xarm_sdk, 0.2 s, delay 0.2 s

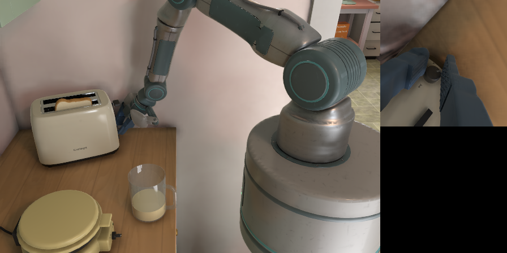R 704 -225 30, 59 6 -81, -72 50 -48, 21. Camera 37 704 740, 33 -78 -53, -92 -39 0
arm.set_servo_cartesian([704.3, -224.8, 29.8, -149.0, 19.7, -113.7])
arm.set_gripper_position(200)

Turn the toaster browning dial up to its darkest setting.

arm.set_servo_cartesian([704.8, -221.0, 29.5, -152.2, 20.3, -114.2])
arm.set_gripper_position(329)
